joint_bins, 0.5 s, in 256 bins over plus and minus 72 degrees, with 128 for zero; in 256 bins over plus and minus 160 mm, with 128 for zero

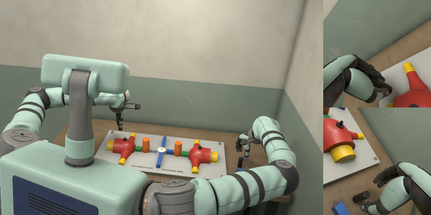R joints 79 67 -65 68 120 -60 -7, 660 -320 67, 0 1 -100, 81 58 1, 43, tips 13 12 105, 18 67 105, 4 67 105. L joints 89 58 -67 105 97 -120 140, 576 193 112, 1 -2 -100, -81 -59 1, 11, tips 12 -25 105, 18 -49 106, 4 -48 106. Torso joints 193. Base. Camera -382 -383 760, 83 33 -45, 39 -92 4

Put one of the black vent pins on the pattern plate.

128 128 128 128 128 128 128 137 128 128 128 128 128 128 128 128 128 136 124 121 136 139 120 146 0 129 129 128 128 128 128 128 128 128 128 128 128 128
